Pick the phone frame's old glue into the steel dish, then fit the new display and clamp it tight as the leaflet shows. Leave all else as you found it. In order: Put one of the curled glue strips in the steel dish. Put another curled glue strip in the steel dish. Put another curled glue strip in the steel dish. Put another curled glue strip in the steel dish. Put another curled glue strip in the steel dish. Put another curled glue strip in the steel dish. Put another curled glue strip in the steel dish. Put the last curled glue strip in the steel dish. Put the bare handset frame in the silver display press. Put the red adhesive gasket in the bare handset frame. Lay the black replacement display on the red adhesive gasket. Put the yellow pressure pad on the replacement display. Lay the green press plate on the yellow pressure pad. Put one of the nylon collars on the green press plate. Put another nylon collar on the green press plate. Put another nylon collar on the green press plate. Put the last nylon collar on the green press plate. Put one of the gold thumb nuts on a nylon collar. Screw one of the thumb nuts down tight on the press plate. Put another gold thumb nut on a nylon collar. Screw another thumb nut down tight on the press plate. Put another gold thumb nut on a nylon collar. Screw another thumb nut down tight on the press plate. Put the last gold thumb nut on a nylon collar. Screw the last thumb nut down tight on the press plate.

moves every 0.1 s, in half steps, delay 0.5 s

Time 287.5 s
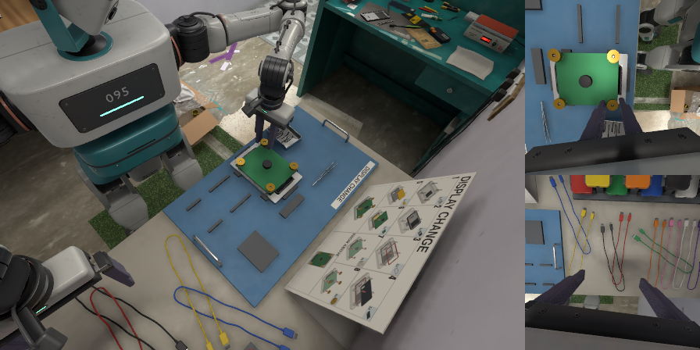C558 R441638262500600500425500434128e369593263 L518672383500600500410500544031e531611456

L500500500500382500500
L500500500499382501500
L500500500499382501500
Re500502500 L500500500500382500500e500494500
L500500500501382501500
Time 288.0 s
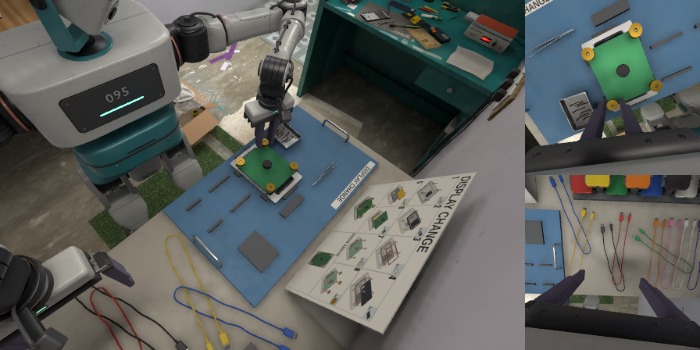C558 R441639262500600500425500434128e369593263 L518672383500600500421500438031e531611456

L499500499500382500500
L500500500500382500500
L500500500500390500484
L500500500500430500500
L500500500500474500500
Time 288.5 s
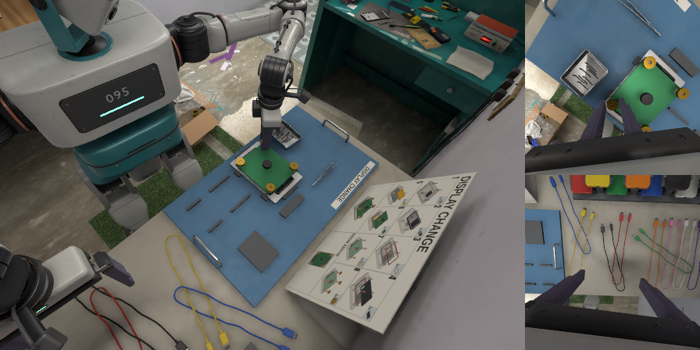C558 R441639262500600500425500434128e369593263 L518672383500600500522500402031e531611456

hold
hold
hold
hold
hold
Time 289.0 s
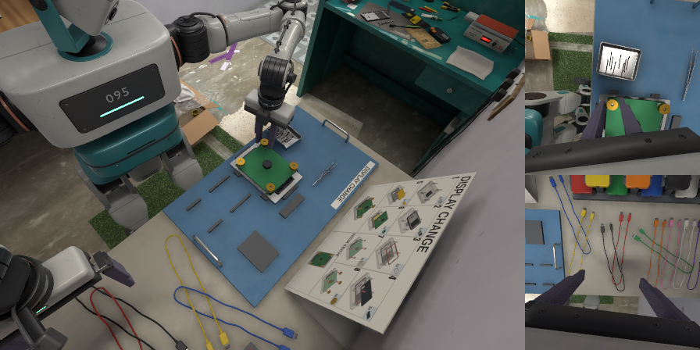C558 R441638262500600500425500434128e369593263 L518672383500600500589500454031e532611456

L500500500500550500500
L500500500500600500500
L500500500500618500500
L500500500500618500500e496496504
L500500500500618500500
L500500500500618500500
L500500500500618500500
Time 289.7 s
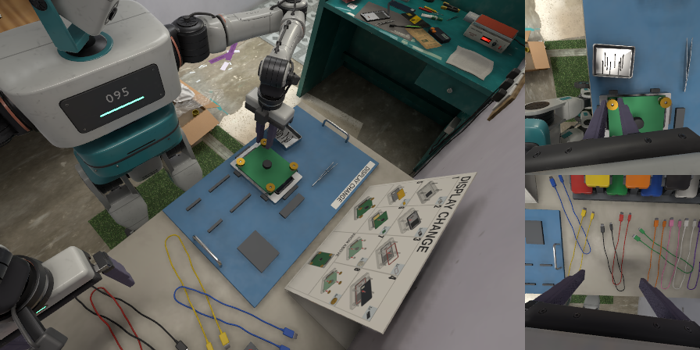C558 R441638262500600500425500434128e369593263 L518672383500600500574500433025e532611456

L500500500500618500500
L501500499500618500500
L501500499500618500500
L501500499500618500500e497496500
L501500499500618500500
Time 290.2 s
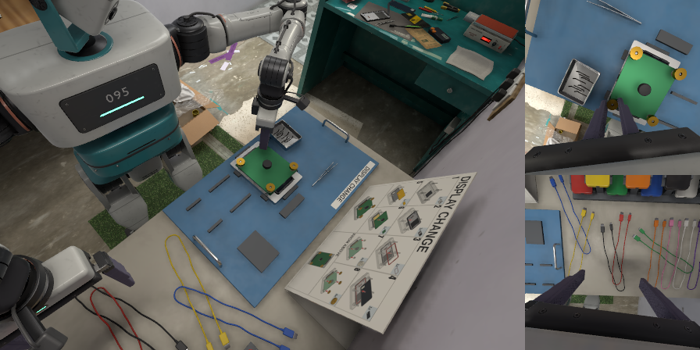C558 R441638262500600500425500434128e369593263 L518672383500600500472500404025e531611456

L499500499500618500500
L499500499500618500500
L499500499500620500500
L499500499500620500500
L499500499500618500500
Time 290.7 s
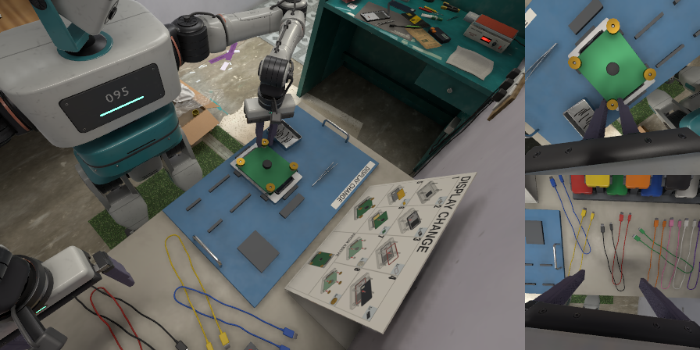C558 R441638262500600500425500434128e369593263 L518672383500600500401500484025e531611456

Re500502500 L499500499500618500500e499494501
L499500499500618500500
L499500499500618500500
L499500499500620500500
L499500499500620500500
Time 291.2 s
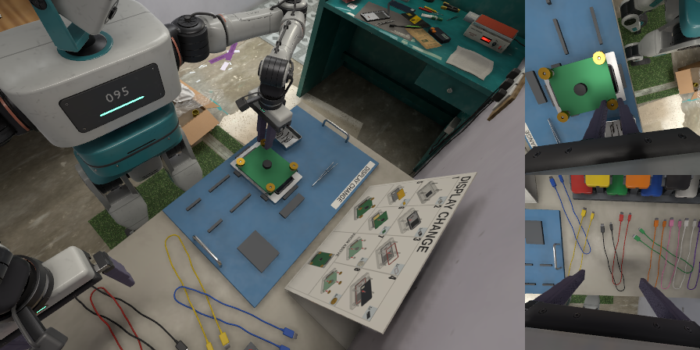C558 R441639262500600500425500434128e369593263 L518672383500600500443500582025e531612456

L500500500500618500500
L500500500500618500500
L500500500500618500500
L500500500500610500510
L500500500500568500506
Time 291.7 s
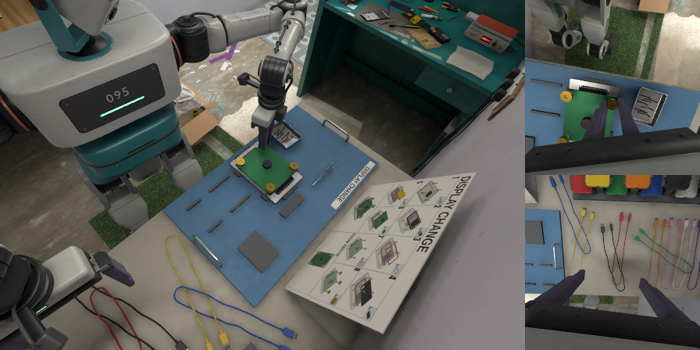C558 R441638262500600500425500434128e369593263 L518672383500600500549500587025e531611456

L500500500500524500500
hold
L500500500500500500500
hold
hold
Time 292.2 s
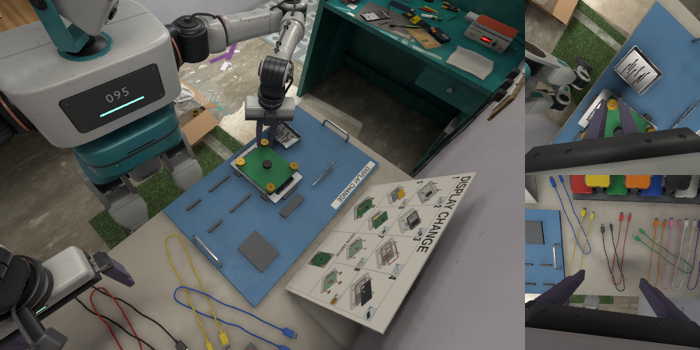C558 R441638262500600500425500434128e369593263 L518672383500600500600500501025e531612456

hold
hold
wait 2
L500500500500452500500e497494500
L500500500500402500500
L500500500500386500500
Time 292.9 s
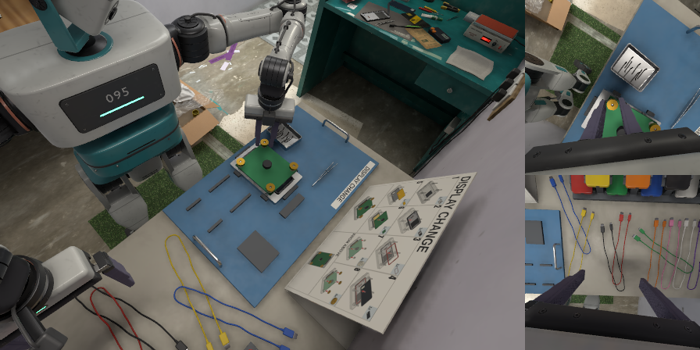C558 R441639262500600500425500434128e369593263 L518672383500600500600500496031e531612456

L499502501500386500500
L500500500500384500500
L500500500500384500500
L500500500501384501500
L500500500500384500500
Re499500501 L500500500500384500500e499494501
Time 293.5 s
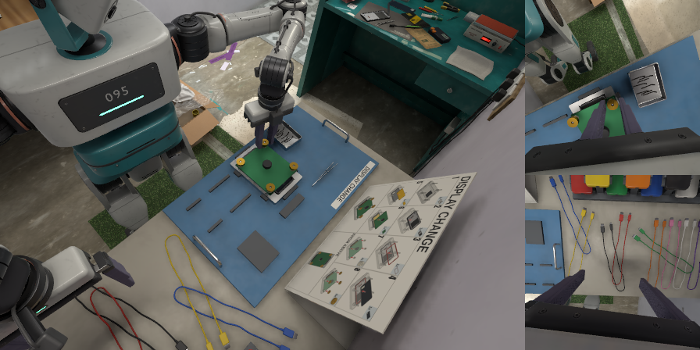C558 R441639262500600500425500434128e369593263 L518672383500600500580500560031e531612456

L500500500500386500500
L500498500500386500500
L500500500500384500500
L500500500500384500500
L500500500500384500500
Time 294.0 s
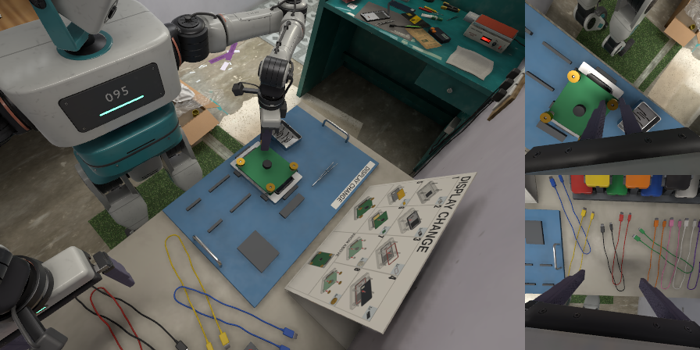C558 R441639262500600500425500434128e369593263 L518672383500600500482500598031e531612456

L500500500500384500500
L500500500499384501500
Re500500500 L500500500499384501500e499494501
L500500500501386501500
L500500500501386501500
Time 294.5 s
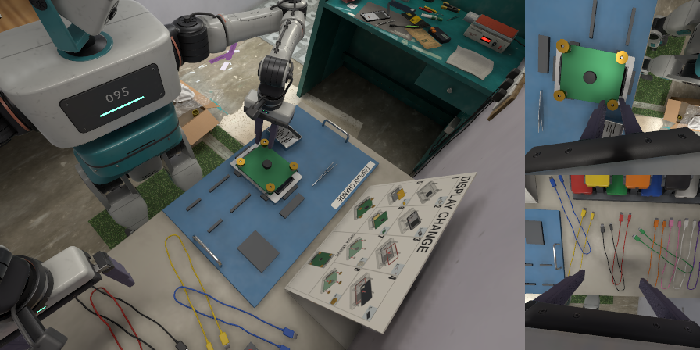C558 R441638262500600500425500434128e369593263 L518672383500600500404500529031e531612456

L500500500500384500500
L500500500500384500500
L500500500500384500500
L500500500500384500500
L500500500500384500500
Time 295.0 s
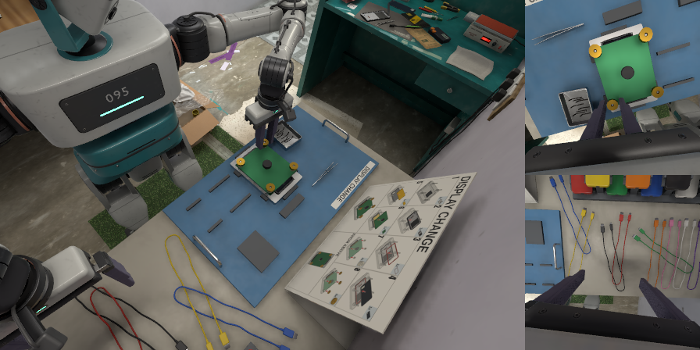C558 R441638262500600500425500434128e369593263 L518672383500600500430500428031e531611456

L500500500500384500500
L500500500500392500484e497494503
L500500500500434500500
L500500500500476500500
hold
